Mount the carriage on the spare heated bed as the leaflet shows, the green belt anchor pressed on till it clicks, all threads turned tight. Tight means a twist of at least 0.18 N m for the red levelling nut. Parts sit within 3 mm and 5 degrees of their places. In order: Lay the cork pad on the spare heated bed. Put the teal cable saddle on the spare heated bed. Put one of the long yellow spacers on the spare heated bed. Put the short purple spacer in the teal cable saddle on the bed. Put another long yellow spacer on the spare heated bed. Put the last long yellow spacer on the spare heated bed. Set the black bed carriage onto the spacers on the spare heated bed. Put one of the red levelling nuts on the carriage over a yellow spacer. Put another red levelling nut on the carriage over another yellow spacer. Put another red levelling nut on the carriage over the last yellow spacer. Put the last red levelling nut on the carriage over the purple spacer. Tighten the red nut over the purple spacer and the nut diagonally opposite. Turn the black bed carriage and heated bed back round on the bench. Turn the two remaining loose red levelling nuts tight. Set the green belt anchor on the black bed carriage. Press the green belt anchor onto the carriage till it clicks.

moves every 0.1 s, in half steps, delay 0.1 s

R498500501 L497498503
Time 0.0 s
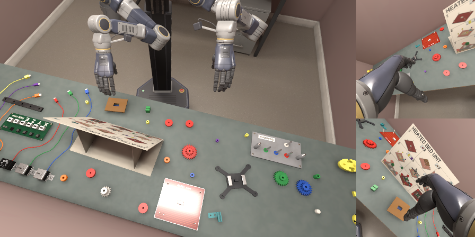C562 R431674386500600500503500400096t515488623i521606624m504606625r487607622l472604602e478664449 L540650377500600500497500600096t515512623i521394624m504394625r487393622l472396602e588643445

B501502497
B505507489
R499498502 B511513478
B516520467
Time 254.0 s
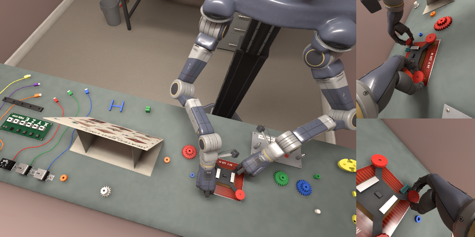C562 R537718284500600499499499400034t510521624i525569625m507571625r490540559l479539554e508681383 L581718303501600500587499550034t520478624i523428625m505429625r490460560l479461554e676670344

R498498501500526500500 L499498504500526500500
R499498502500546500500t512532490i497487496m498484494r499501498 L499498504500544500500t493471491l500499498
R499498502500534500500 L499498504500534500500m501514495r499499499l500499499
R499498502500514500500t514533489r500501499l500501499 L499498504500516500500
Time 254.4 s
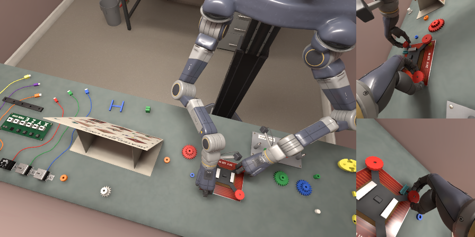C562 R536718284500600500482500402034t509521624i525568625m507571625r490541557l479540552e510682382 L581718303501600499594500535033t521477624i523428625m505429625r490459557l479460552e677666342

Lt490472490r500499499l500499499
Rt515533490i498489497r500502499l500501499
R498498499500506500500 L498498508502508501500
R500498500500528500500t516533489 L498498508502528501500t489472490r500499499
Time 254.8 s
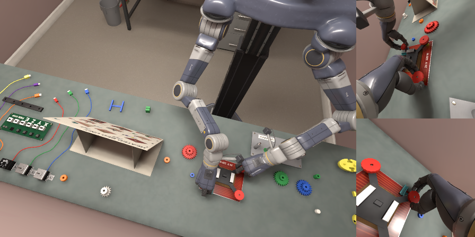C562 R536718284500600500477500403034t510521624i524568625m506571625r490542556l478541551e511682382 L581718303501600499596500530033t520477624i523428625m505429625r490458556l478458551e677665341

R500498500500546500500e519490476 L498498506500546500500
R500498500498536501500 L500498506500536500500
Rt500531489i498490497m500482494
Rt492511497i500494499m500491498 Lt490471490i499516496
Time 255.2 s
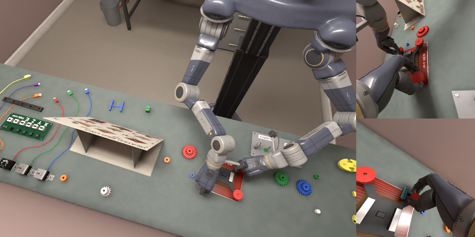C562 R536718284500600499455499411000t526547617i522558622m505558621r490543556l478542551e514681379 L581718303500600500600500508034t517478624i523429625m505429625r490457555l478458551e676663338

Rt493505500i500493499m500496501
Rt492483509i502505503m501507506r500497510l501497509
Rt493487507i501501502m501504505 Lt500471491i499513496m500517494
Rt496492505i501499501m501501503
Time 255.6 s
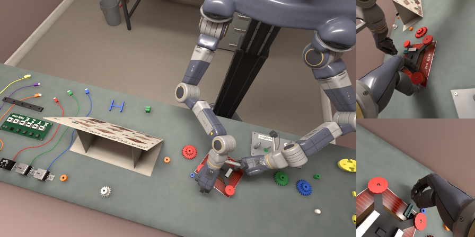C562 R536718284500600499455499411002t518542622i523560625m506557624r490540561l479539556e514681379 L581718304500600500600500507033t508478624i524431625m506427625r490457555l478458551e676663338

Rt498502501i500495500m500496501 L499498502500500500500t503471491
Rt499505500i500495500m500495500
Rt500501500i500499500m500500499 Lt504473492i498510497m500515495
Rt500487500i500510500m500512500 Lt501488498i499505499m500507498
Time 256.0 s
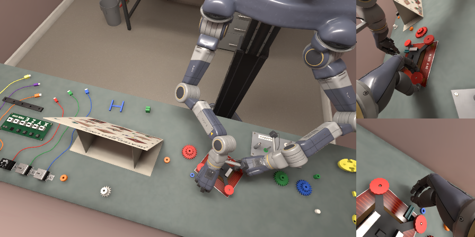C562 R536718284500600499455499411000t515540624i524556625m506554626r490540566l479539560e514681379 L581718304500600500600500508033t509478624i525432625m506428625r490457555l478458551e676663338

R499496502t500478500i500517500m500520500 L499496504t499500500i500499500m499500500
Rt500476500i500520500m500521500 Lt499502500i500499500m500498500
R499496502t500484500i500515500m500516500 L499496502t500502500i500497500m500497500
R499496504 L499494502t500503500i500496500m500496500
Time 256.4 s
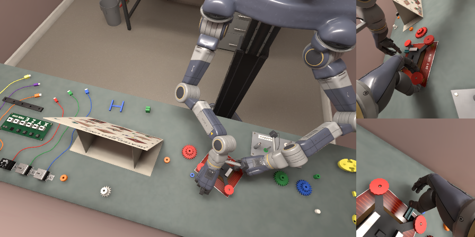C562 R536718284500600499455499411042t515518625i524575626m506575625r490540566l479539560e514681379 L580718304500600500600500507038t509481624i525430625m506426626r490457555l478458551e676663338

R499494504 L499494502t502509500i500491500m500492500r500501502l500501501
R499490502 L501490502t504507500i499492500m500495500r500502506l501502505
R499484502 L501484502t505504500r500501504l500501504
R499478502 L499478502r500501507l500500504
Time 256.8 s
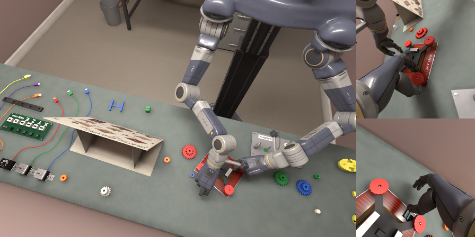C562 R536717284500600499455499411053t515513625i524580625m506581625r490540566l479539560e514681378 L581717304500600500600500507052t511487624i525422625m506419626r490458558l478460552e676663338

R499472502 L499474502t502499500l500501504
R499472502 L499472504i500499500r500501504
R499474502 L499474504l501501503
R499482502 L499484502t501500500r500500501
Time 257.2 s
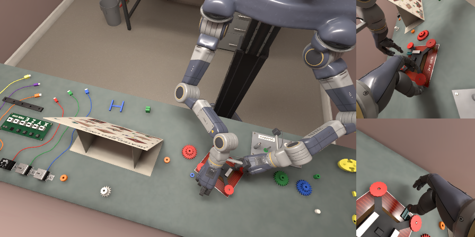C562 R536711284500600499455499411053t515513625i524580625m506581625r490540566l479539560e514679377 L581712304500600500600500507053t514487624i524420625m506419626r490460565l478461558e676661337

hold
L499498502
hold
R499498504
R495494517500496500500 L502496501500492500500
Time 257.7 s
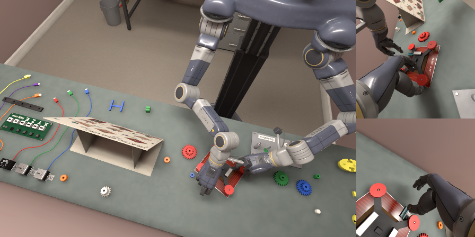C562 R536709284500600499455499411053t515513625i524580625m506581625r490540566l479539560e513679377 L581710304500600500600500507053t515487624i524419625m506419626r490460566l479461559e677660337

R492490537500490500500 L502492499500482500500
R488492559500484500500 L502500501500482500500e505498504
R484498572502480501500 L499516502500486500500
R486510565502484499500 L499518502498492499500
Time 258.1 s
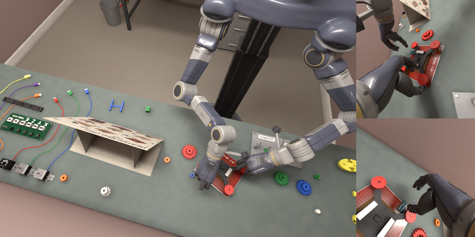C562 R535708291500600499462499408053t515513625i524580625m506581625r490540566l479539560e511683383 L581709303500600500599500517053t515487624i524419625m506419626r490460566l479461559e678660338

R490524545501492498500
R496522524
L500498500500500500500
hold
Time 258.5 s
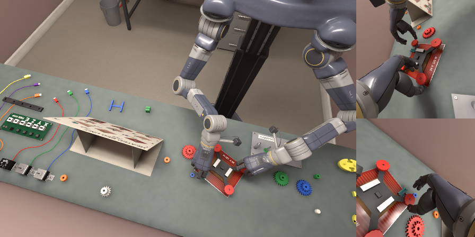C562 R533712301500600500469500405053t515513625i524580625m506581625r490540566l479539560e511689394 L581712303500600500598500520053t515487624i524419625m506419626r490460566l479461559e678661338

hold
R497506503t500503500i500498500m500498500 L499508502t500498500i500502500m501502499
R496516507t500505500e496502507 L498516501t500495500
R495520509t501513498i499494499m500494499r500500498l500501498 L498518501t501486499i499507500m500507499r500500498l500500498
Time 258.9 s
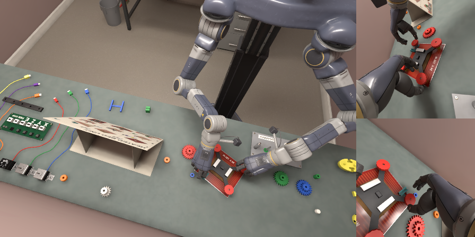C562 R532712301500600500469500405052t515514625i524580625m506581625r490540566l479539560e511689395 L581712303500600500598500520053t515487624i524420625m506419625r490460566l479461559e678661338

R496518507t500504500i500498500m500498500r500500501l500501500 L498518501t500496500i500502500m500502500r499500500l500499500
R498514506t500497500i500501500r500500501l500500501 L498516501t500503500r500500501l500500501
R499512504 L499512502500500500500m500498501r500500501l500500501
R499510502t500496500i500501500 L500508500
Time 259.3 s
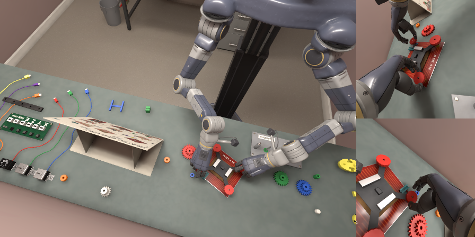C562 R532717302500600500469500405044t515518624i524577625m506577625r490540566l479539560e511690397 L580717303500600500598500520044t515482624i524423625m506423625r490460566l479461560e676664339

R499506502 L500506500
R501502502
hold
hold
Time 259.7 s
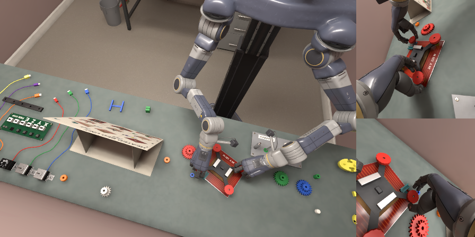C562 R532718302500600500469500405047t515516624i524578625m506577625r490540566l479539560e511690398 L580718303500600500598500520047t515484624i524423625m506422626r490460566l479461560e676664339

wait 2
R499498502500498500500 L499500502500498500500
R499498502500496500500
R499498502499490502500
R499500502499478502500 L501498504500502500500
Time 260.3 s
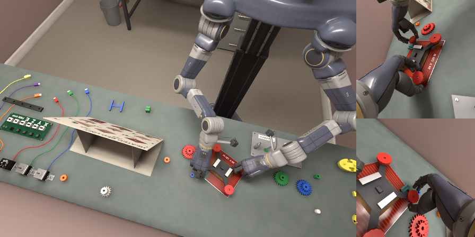C562 R532718302500600500470500405047t515516624i524578625m506577625r490540566l479539560e511690398 L580718302500600500598500521047t515484624i524423625m506422626r490460566l479461560e676664339

R499500502500454500500
R499498502500436500500 L499498502
R498498501498454499500
R498498501
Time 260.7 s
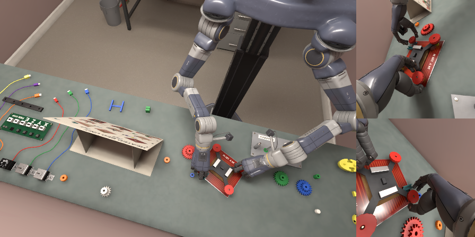C562 R532718302500600500502500400047t515516624i524578625m506577625r490540566l479539560e508690400 L581718303500600500598500520047t515484624i524423625m506422626r490460566l479461560e676664339

hold
hold
hold
hold
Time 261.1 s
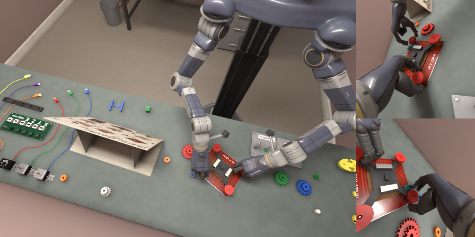C562 R532718302500600499509499400047t515516624i524578625m506577625r490540566l479539560e507689400 L580718303500600500598500520047t515484624i524423625m506422626r490460566l479461560e676664339

R501500502
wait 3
Rt500505500i500495500m500495500 Lt500495500i500505500m500505500
R501498504502502501500 L502498501500502500500
Rt500505500i500495500m500495500 L502498501500504500500t500495500i500505500m500505500
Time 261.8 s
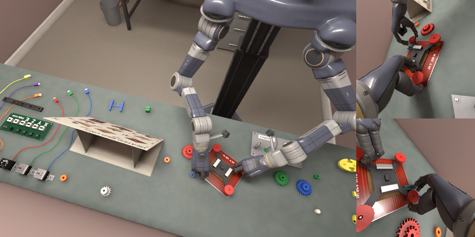C562 R532718302500600500508500400042t515518624i524575625m506575625r490540566l479539560e507689400 L580718303500600500598500520042t515482624i524425625m506425626r490460566l479461560e676664339

R501498502500502500500t500499500i500495500m500495500 Lt500496500i500504500m500506500
R499498502498504499500m500500499 L499500502500502500500t500501500i499500500m500501500
R499500502500506500500t501507499i500498500m500498499l500500499 L499500502498504499500t500489498i499505499m500505498r500500499l500500499
R499500504500512500500t502519496i499493498m500492497r500500497l500500498 L499498502498512499500t501477495i499510498m500510496r500500497l501500497
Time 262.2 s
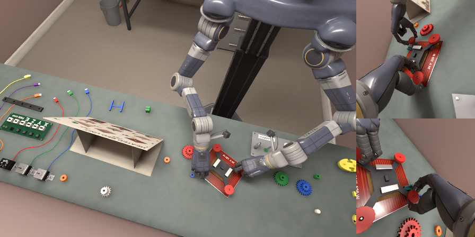C562 R532718303500600500506500400039t515518624i524571626m506573625r490540566l479539560e508690400 L580718302500600500598500518038t516481624i524427625m506428626r490460566l479461559e676664339

R499498502500520500500t502523495i499490498m500489497l501500497 L499498502500522500500t502469491i499515497m499514495
R499498502500528500500i499490497r500500497 L499498502500528500500i498515496r500500497l501499497
R499498502500530500500t504524494i498489497m499488496r500500497l501501497 L499498502500530500500t500470490i498517496m500516495r500500497e488488482
R499498502500520500500t506527493i498488497m499486496r500500497 L499498504500520500500t498470490r500500497l500500498
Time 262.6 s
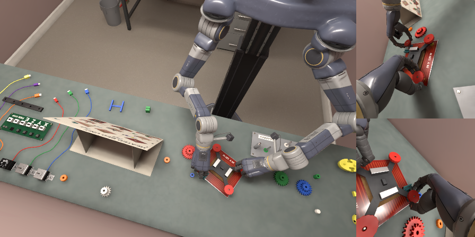C562 R532718303500600500489500401035t512521624i525570625m507572625r490540563l479539557e510690400 L581718302500600500600500501034t519477624i523428625m505429625r490460562l479460556e675663337

Rt508530491i498487497m499485495r500500497l500500498 Lt496470490m501515495r500500497l500500498
Rt510530491i498488497r500500497l500500498
Rl500500498 Lt494470490r500499497l500499498
R498498501498504499500t511531491r500501498l500501498 L501500504500506500500
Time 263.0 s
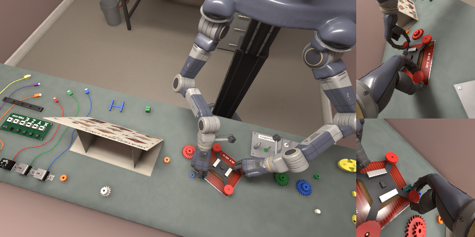C562 R532718303500600500484500401034t510521624i525569625m507571625r490540559l479540554e511691399 L580718302500600500600500496034t520477624i523428625m505430625r490460559l479460554e674662336

R498498501498526499500e503496488 L501500504500526500500
R498498499500544500500 L501498504500544500500t493470490m500514495r499499499l500499498
R498498499499534502500t513531490r499501499l500501499 L500498506502536501500
Rt516531490i497489497
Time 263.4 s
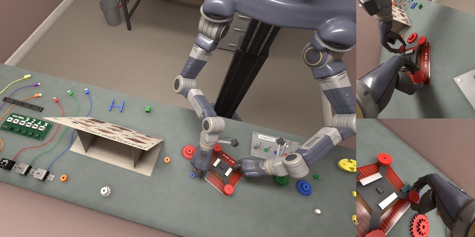C562 R532718303500600500465500406033t507521624i525568625m507571625r490541558l479541552e512691398 L580718302500600499597500477033t518477624i523427626m505432625r490459557l478459551e671661334

Li499519495m501511496r500499499
Rt518531490r500501499
Rt514524494i497491498m499489497 Lt496477494i500514497m501508497
Rt504508499i499497499m500496499 Lt498492498i500505499m500503499
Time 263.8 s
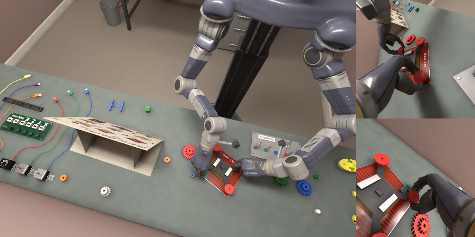C562 R532718303500600500463500407034t509521624i525569625m507571625r490542556l478542551e512691397 L581718302499600500597501474033t517477624i523427626m505432625r490458556l478458551e670661333

R498498499500500500500t499500500i500501500m500501500r500499501 L500500506501500498500t500501500i500499500m500499500r500501501
R496498501t499498500i500502500m500502500 L501500511t500502500i500498500m500498500
R495498503500498500500t500498500i500503500m500504500 L502498515498498499500t499503500i500497500m500497500
R499498504500490500500t500497500i500504500m500505500 L501500513500490500500t500503500i500496500m500496500
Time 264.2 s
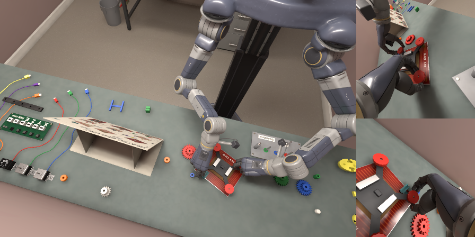C562 R532718303500600500464500407039t508518624i525571625m507572625r490541557l478542551e512690397 L581718303500600500597500475038t517480624i523425626m505429625r490459557l478458551e670661333

R501498502500476500500t504496500i500506500m500504500r500500502l500499501 L500500506500480500500t499505500m500493500r500501502l501502502
R499500502500446500500t505498500r500501504l501498505 L501498502500464500500t498503500i500499500m501493500r500501506l500502505
R499500502500426500500t505500500i499503500r500500505 L499498502500450500500m501497500l500501504e524502517
R499498502498448499500t503501500l500499503 L499500502500446500500l500501502
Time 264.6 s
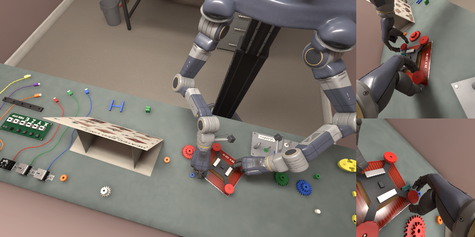C562 R532718303500600500492500400047t512515624i525577625m507577625r490541560l479540555e510690399 L581718304500600500600500496048t516484624i523421626m505421626r490460561l478460554e674662336

R499496502498480499500t502501500r500500502l500500502 L499498502500448500500r500500502l500500502
R499498502r500500502l500500502 L499498502499468502500r500500502
Rr500500502 Lr500500502
Rt501500500r500500502l500500502 L499498502500498500500r500500502l501500502
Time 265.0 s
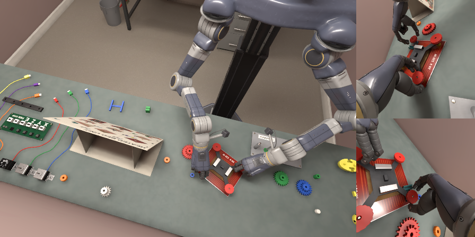C562 R532718303500600500509500400047t514515624i524577625m507577625r490541564l478539558e507690400 L581718304499600500597501525048t515485624i523422626m506422626r490460564l478460557e677664340

Rm499501500 Li501501500r500500502
Rr500499501 Ll500500502
Rr500499501
Rl501500500 Ll500500501
L502500501
